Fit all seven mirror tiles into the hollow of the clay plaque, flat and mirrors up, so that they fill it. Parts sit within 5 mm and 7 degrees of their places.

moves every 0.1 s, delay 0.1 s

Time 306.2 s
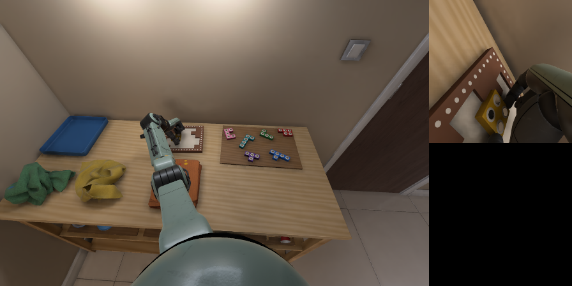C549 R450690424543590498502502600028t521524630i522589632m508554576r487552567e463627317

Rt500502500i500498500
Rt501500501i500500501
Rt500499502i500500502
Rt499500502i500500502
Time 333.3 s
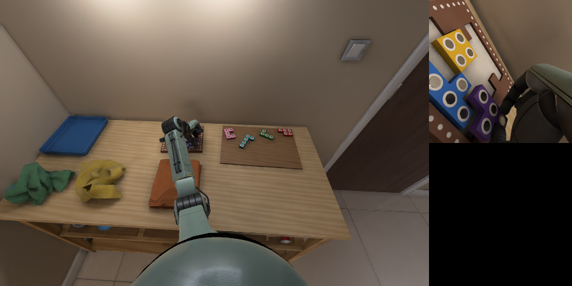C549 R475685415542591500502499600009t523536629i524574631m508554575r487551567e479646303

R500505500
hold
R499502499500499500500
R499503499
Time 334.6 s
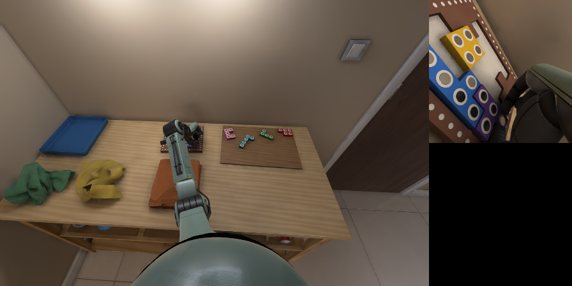C549 R475689415542591500501499600009t523536629i524575631m508554575r487552567e479647302

Rt500499500i500501500
Rt500499500
Rt500496501i500503500
Rt500492500i499508499m500499504r500499504
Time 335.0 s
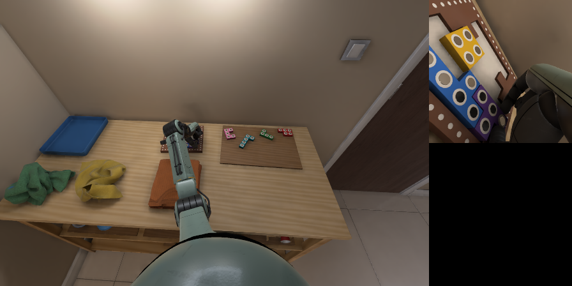C549 R475689415541591500501499600012t523534629i524577631m508554575r487551567e479647302

Rt500493500i499508499m500499507r500499506
Rt500498499m500500507r500500508
Ri499501500m500500507r500499507
Rm500500507r500499506
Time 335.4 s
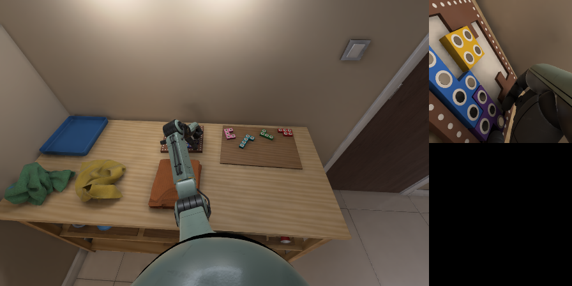C549 R475689415541591500501499600023t523527629i523584630m508553582r487550573e479647302

R500499500m500499506r500499504
R500498500
R500497500
R500494500
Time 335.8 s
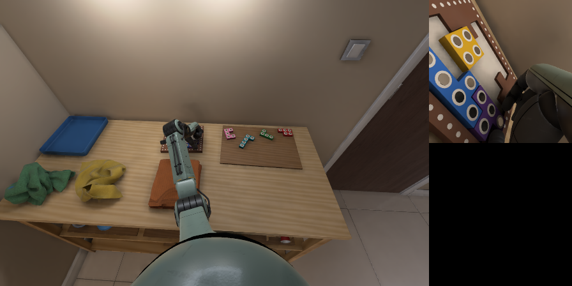C549 R475688415541591500501499600021t523528628i523584630m508552589r487549579e479647302

R500490500
R501484500501500501500
R504480500503500504500
R510479501508500509500
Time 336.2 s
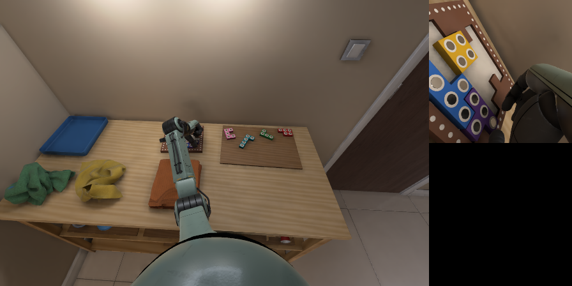C549 R475684415541591501501498600020t523528628i523584630m508552589r487549579e479647303

R518479502515499515500
R528482502521499520500
R538487503525501522500
R547492504524503520500
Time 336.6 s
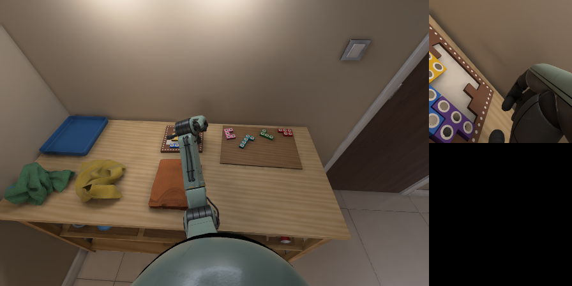C549 R482675416521595522502478597020t523528628i523584630m508552589r487549579e488654294

R552496505521504515500
R555499507515506509500
R556500508508508504500
R556500508504509502500
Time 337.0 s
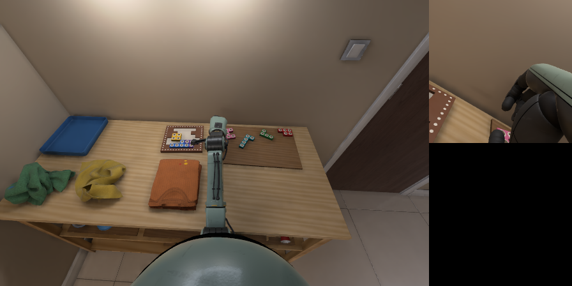C549 R506672420503587550517450585020t523528628i523584630m508552589r487549579e500661282

R555501507502509500500
R554502507502509499500
R554504507501509499500
R555506507500509500500
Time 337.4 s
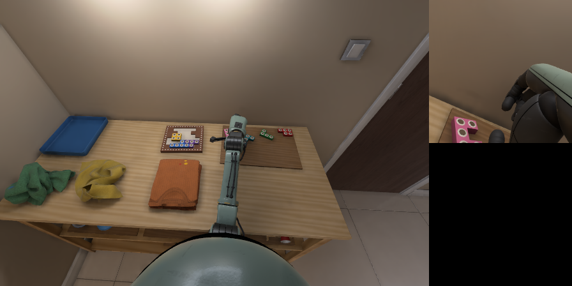C549 R527672423508585552527448581020t523528628i523584630m508552589r487549579e505659285

R555508507498509501500
R555510508493508503500
R553512508487508505500
R545510507483506508500
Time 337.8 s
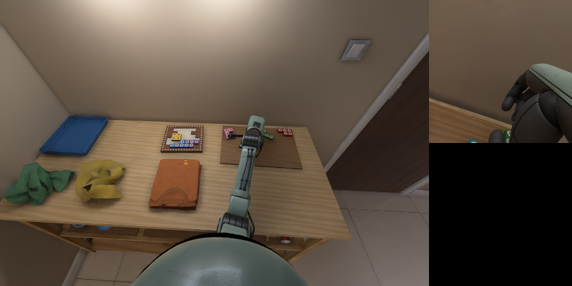C549 R555677426511589544540455580020t523528628i523584630m508552589r487549579e516651296

R536509506481505511500
R529507504482504512500
R522505503485502511500
R516503502487501510500
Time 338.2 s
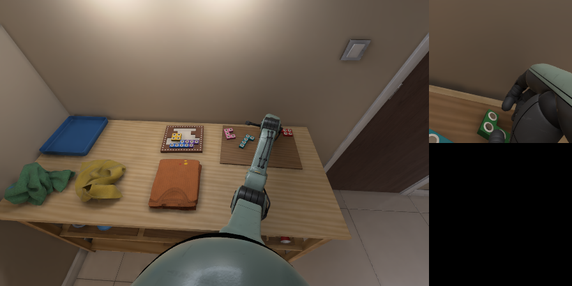C549 R570681427497598519551485585020t523528628i523584630m508552589r487549579e528635311

R509501501491501507500
R505500500495501503500
R501500500498500501500
R500499500
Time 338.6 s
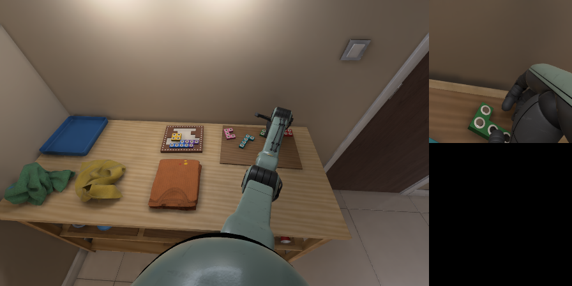C549 R573682427488599507553500585020t523528628i523584630m508552589r487549579e532626316

hold
hold
R499503500
R499507499500501500500
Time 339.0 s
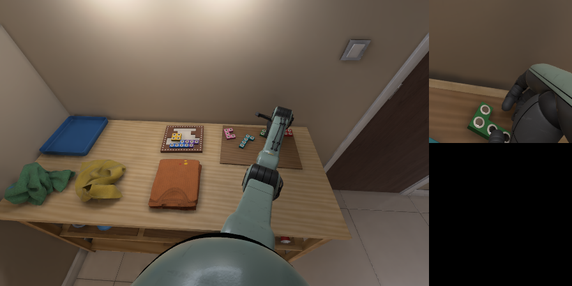C549 R573682427488599507552500585020t523528628i523584630m508552589r487549579e532626316

R499512498
R499514498
R499512499501500499500
R500508500
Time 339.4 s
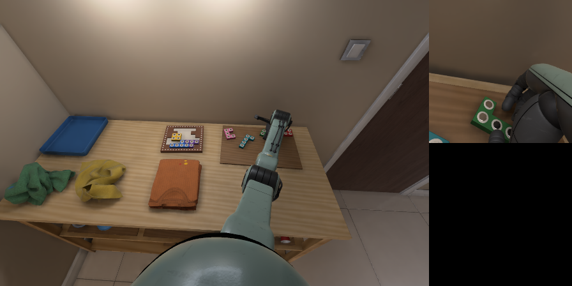C549 R573688426488599507553500585020t523528628i523584630m508552589r487549579e531628316

R500504500
hold
hold
R499501500t499503500i500497500
R499502500t500505500i501495500
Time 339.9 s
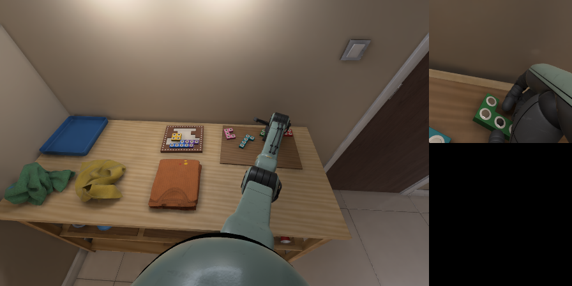C549 R573689426489599508553499585020t523528628i523584630m508552589r487549579e531628315

hold
Rt500503500i501495500
Ri500495500
Ri500495500
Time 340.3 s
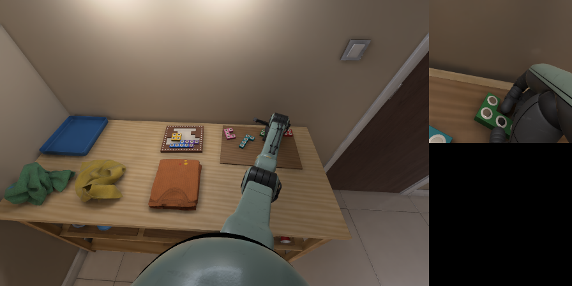C549 R572690426489599508553499585013t523533628i524579630m508552589r487549579e531628315

Rt500502500i501495500
Rt500503500i501495500
R500499499t500504500i501495500
R500498499t500502499i500498499
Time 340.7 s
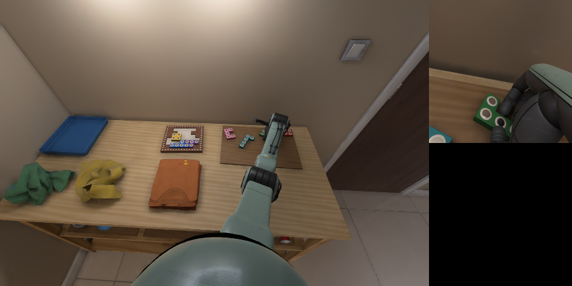C549 R573690426489599508553499585009t522534629i524573631m508552589r487549579e531628315

R500496500t501508496i501493496m500500497r500500497
R500492500t501513493i502488492m500500496r500500496
R498487500t501514493i502486492
R496484500502500499500t501516493i503484492m500500496r500500497
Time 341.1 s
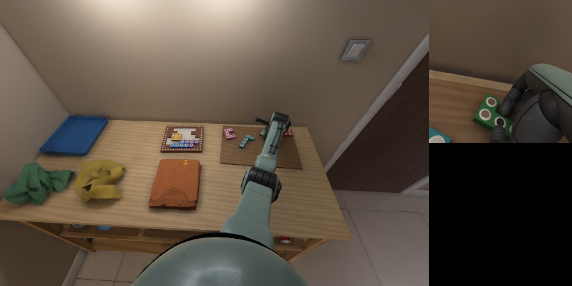C549 R572687426489599508553499585008t523535629i524574631m508552586r487549576e531628315

R490483499506500496500m500500496r500500497
R484484498509499494500m500500496r500500497
R476487497512498492500m500500496r500501497
R468490497515497490500m500500496r500501497
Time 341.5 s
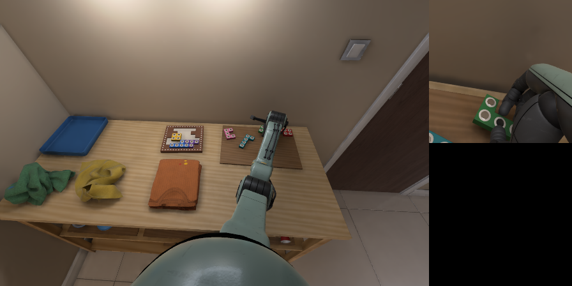C549 R569680426494599516552489585008t522535630i524573631m508552582r487549573e526636310

R461493495516497490500
R450495494518496490500t502516492m500501497r500501497
R440497494517494491500
R435500494513493494500
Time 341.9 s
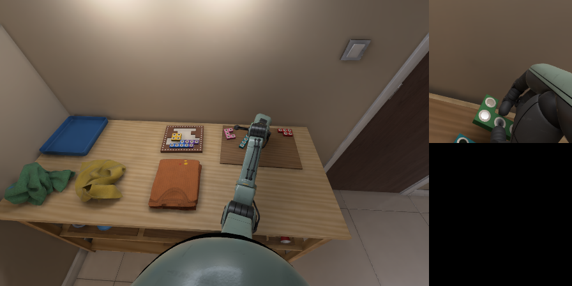C549 R549676425509590542543458580009t522535630i525573631m508553577r487550569e510655291

R435500494508492497500i502485492m500501499r499502499
R435501494503491500500
R436501494501491502500
R436500494500492502500
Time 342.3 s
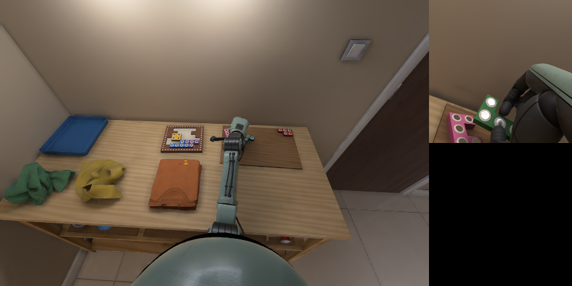C549 R524676423508585552533449579009t522535630i524573631m508554576r486552568e503660284

R435501494499492502500
R435501495499491502500
R436502495498491502500
R436503494496491502500
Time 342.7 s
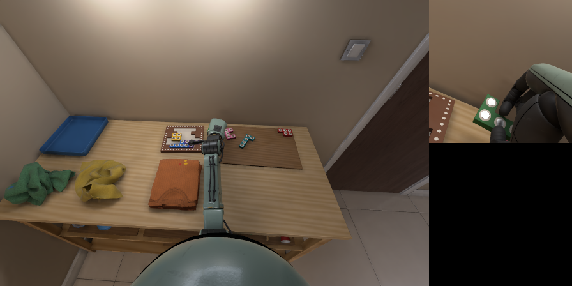C549 R495676421500585552524450583009t522535630i524573631m508554576r486552568e495661281

R436504494493491502500
R437505495487491503500
R440506496481491503500
R445506496478491502500
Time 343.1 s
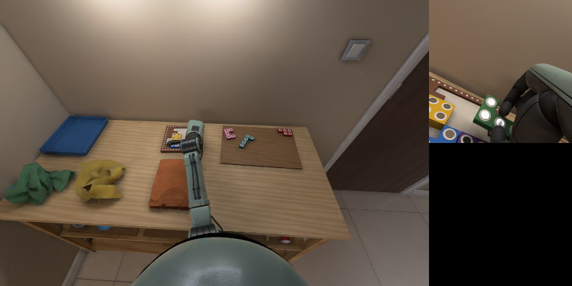C549 R466678418491591541514460591009t522535630i524573631m508554576r486552568e488659285

R453505497477492501500
R466503498480493500500
R478501499485495500500
R488500499491498500500
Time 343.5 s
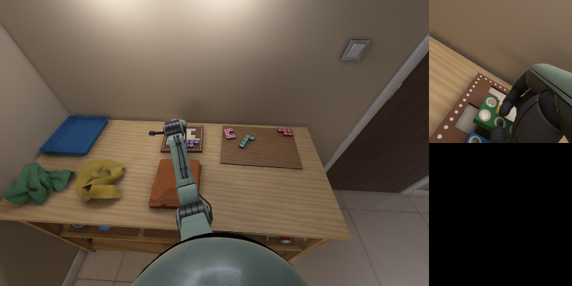C549 R444681415486599506503494600009t522535630i524573631m508554576r486552568e479647302

R495499499496499500500
hold
hold
R500500501500500501500
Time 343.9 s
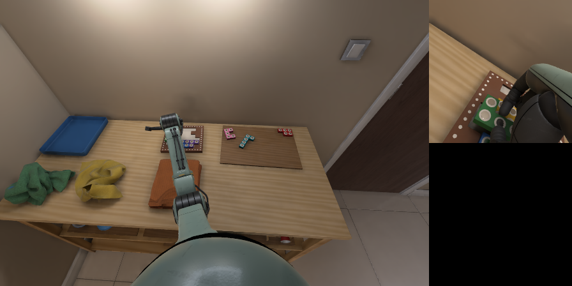C549 R442681415486599500501500600009t522535630i524573631m508554576r486552568e478645304

hold
hold
hold
R500500500499500502500
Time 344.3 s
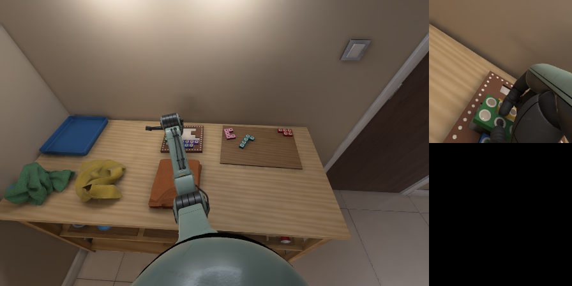C549 R442681415486599500501500600009t522535630i524573631m508554576r486552568e478645304

R501501501498499505500
R501502501498499506500
R501503501499500506500
R501503501
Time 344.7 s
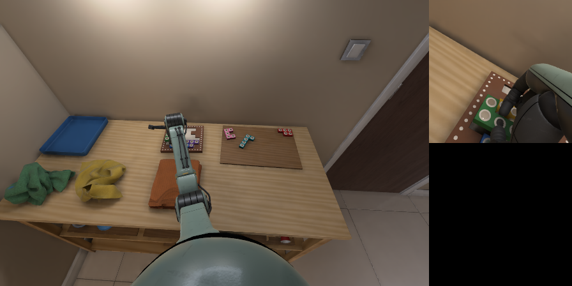C549 R441682415478597498500502600009t522535630i524573631m508554576r486552568e480645305

R500503500
R500502500
R500502499
R500503500
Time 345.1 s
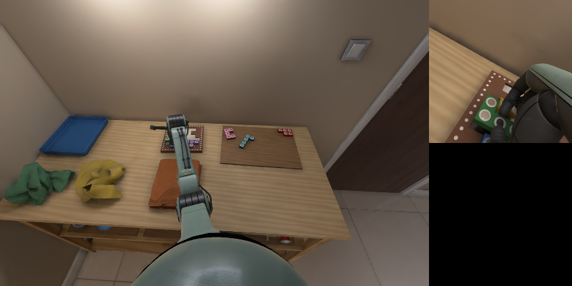C549 R442683415477597498500502600009t522535630i524573631m508554576r486552568e480645305

R500505500
R500505500
R500505500
R500503500
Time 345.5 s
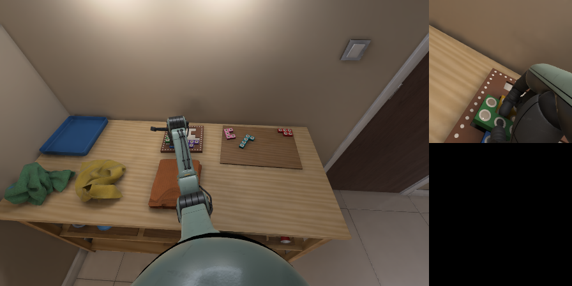C549 R442685415477597498500502600009t522535630i524573631m508554576r486552568e480645304

R500502499500499500500
R500503499
R501505500
R501504500
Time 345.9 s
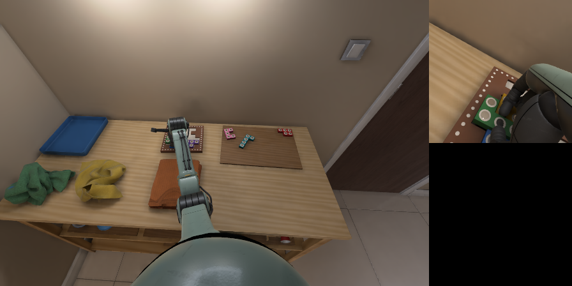C549 R442687415477597498499502600009t522535630i524573631m508554576r486552568e480646304

hold
hold
Rt501512494i502489495
Rt500504499i500497499
Rt500499500i500501500
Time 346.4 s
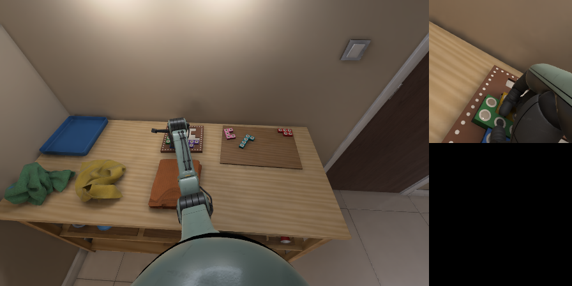C549 R442687415477597498499502600009t522535630i524573631m508554576r486552568e481646304

hold
Rt500498500i500501500
Rt500498500i499503500m500499502r500499502
Rt500496499i499507499m500499506r500498505
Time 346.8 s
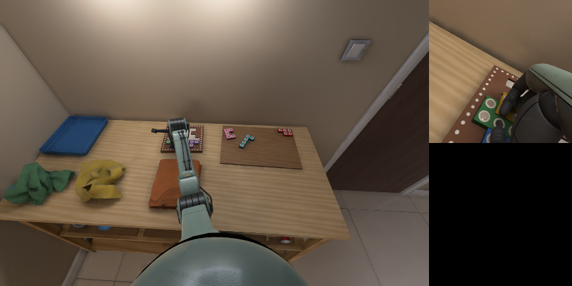C549 R442687415477597498499502600011t522534630i524574631m508554576r486552568e481646304

Rt500498499i499506499m500498509r500499506
Rt500500499m500499509r501499506
Rm500500507r501499506
Rr501498505
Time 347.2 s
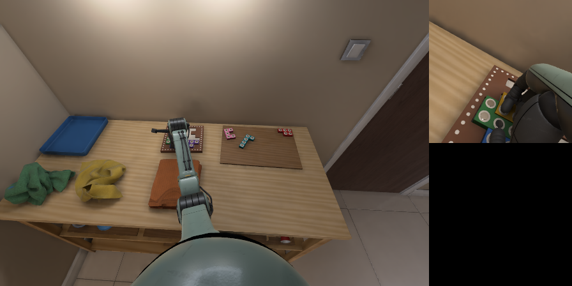C549 R442687415477597498499502600015t522532629i523580631m508552585r486551574e481646304

Rm500500503r500498504
Rr500499502
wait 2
R500499500t500498500i500502500
R500498500t500496500i499503500
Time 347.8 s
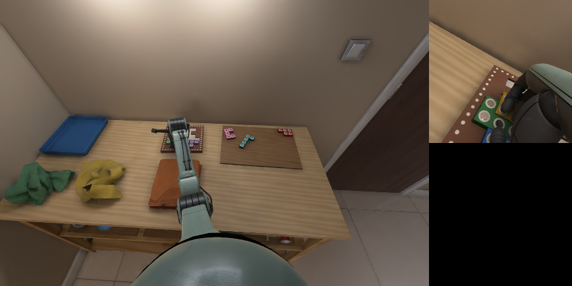C549 R442687415477597498499502600015t522533629i523581631m508552590r487548580e481646304

R500496500
R500493500i500502500
R500483500
R500470500
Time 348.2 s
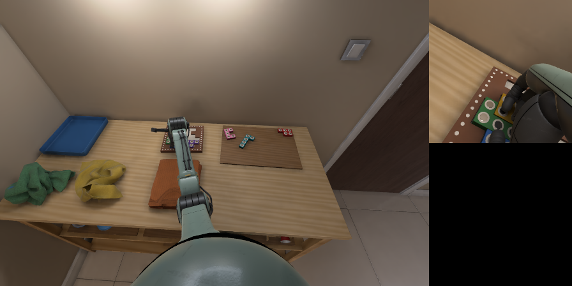C549 R442686415477597498499502600020t522529628i523584631m508552590r487548580e480646304

R500454500501500500500
R502442501503499500500
R506436501508497499500
R511435502515494498500
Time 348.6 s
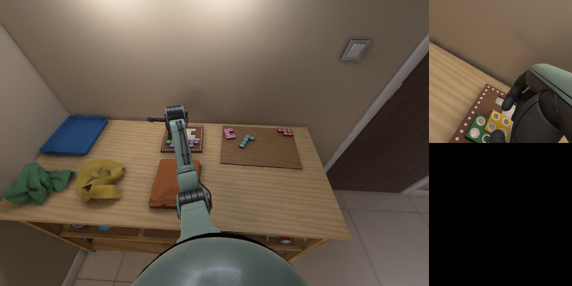C549 R442667415477597500499499600020t522529629i523584631m508552590r487548580e480643307

R518444503522491495500
R524457504526487492500
R529473505526484490500
R532485507524483488500
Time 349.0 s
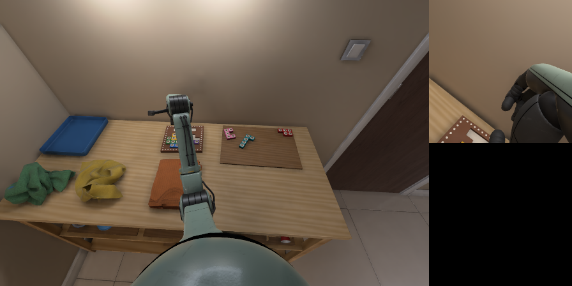C549 R450642418483595528484470594020t522529629i523584631m508552590r487548580e483646305

R534494508518482487500
R535499508513481486500
R536500509509480485500
R537500509505480484500
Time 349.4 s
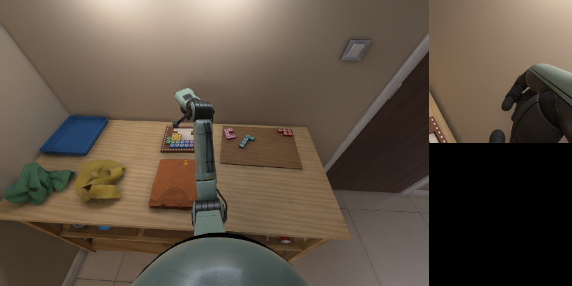C549 R466638422491586551448452571020t522529629i523584631m508552590r487548580e496648303

R538500509503480484500
R537500509502480485500
R537500509501480484500
R537500509501480484500
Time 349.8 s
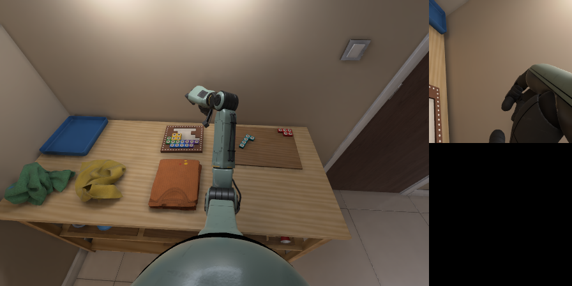C549 R481638426495585553422464551020t522529629i523584631m508552590r487548580e503642310

R537499508500479484500
R536499508499479485500
R534499508498481488500
R532500507497482490500
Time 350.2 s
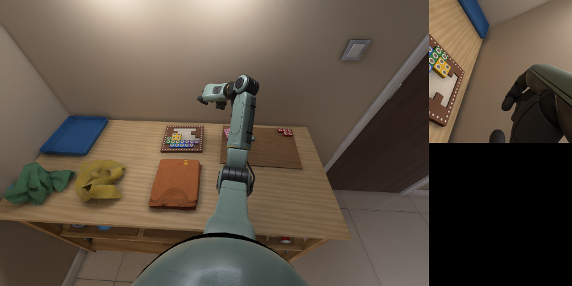C549 R499638430499585552403487519020t522529629i523584631m508552590r487548580e516624323

R529500507498483492500
R525499506499485494500
R522499505499486496500
R519499504500488497500
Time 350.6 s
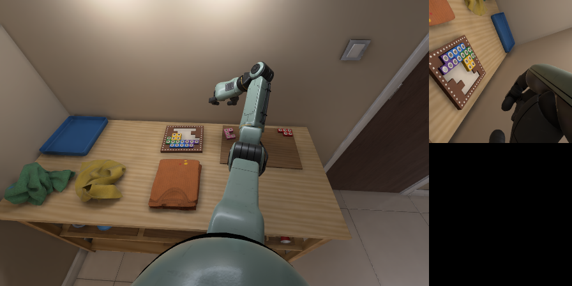C549 R510638432495587550400497496020t522529629i523584631m508552590r487548580e521611330

R515499503500491498500
R509500501500494499500
R504499500
R501500500
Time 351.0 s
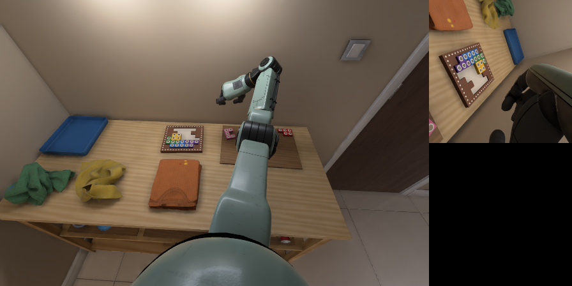C549 R517638433490587549402499481020t522529629i523584631m508552590r487548580e526596334

hold
hold
hold
R500502500
R500507500e500506500
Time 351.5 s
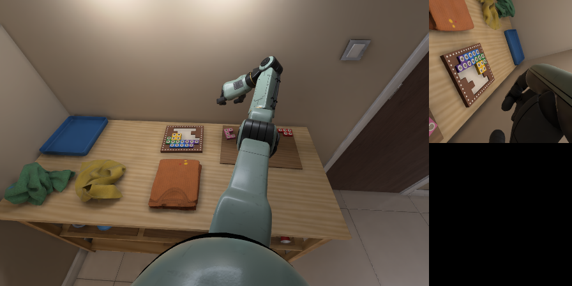C549 R517638433490587549402500481020t522529629i523584631m508552590r487548580e526596334

R500513500e500513500
R500519500e500518500
R500523500e500520500
R500523500e500520500
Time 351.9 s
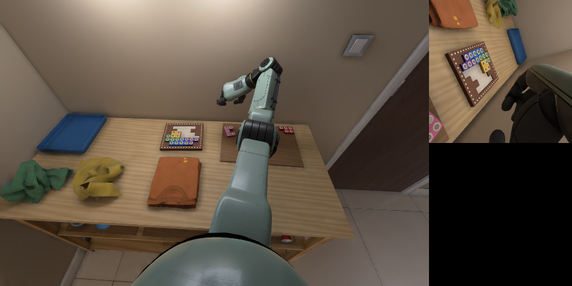C549 R517639433490587549402500481020t522529629i523584631m508552590r487548580e526595334

R500521500e500520500
R500519500e500520500
R500520500e500520500
R500519500e500520500
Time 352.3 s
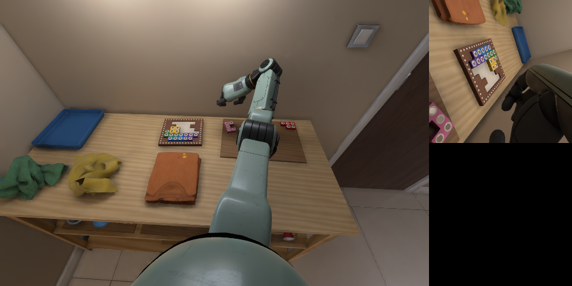C549 R517640433490587549402500481020t522529629i523584631m508552590r487548580e526596334

R500519500e500520500
R500519500e500520500
R500520500e500521500
R500522500e500522500
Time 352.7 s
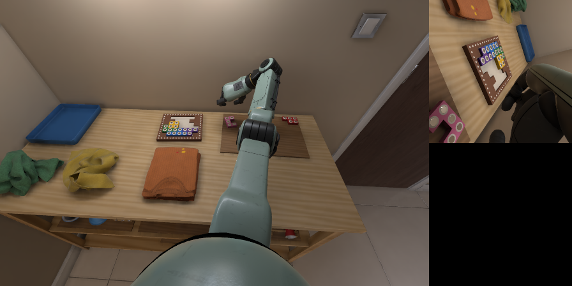C549 R517639433490587549402500481020t522529629i523584631m508552590r487548580e526595334

R500523500e500523500
R500522500e500522500
R500521500e500522500
R500522499e500522500
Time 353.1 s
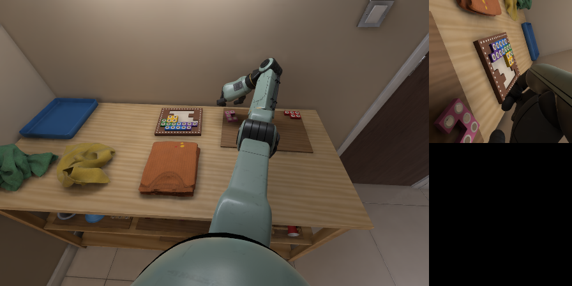C549 R517639433490587549402500481020t522529629i523584631m508552590r487548580e526594334

R500520499e500520500
R500517500e500518500
R500513500e500517501
R500508500e500512501
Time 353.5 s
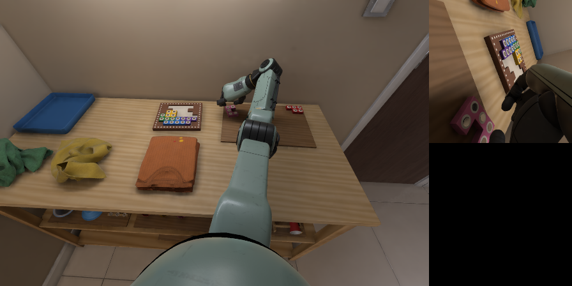C549 R517639433490587549402500481020t522529629i523584631m508552590r487548580e526595334

hold
hold
hold
hold
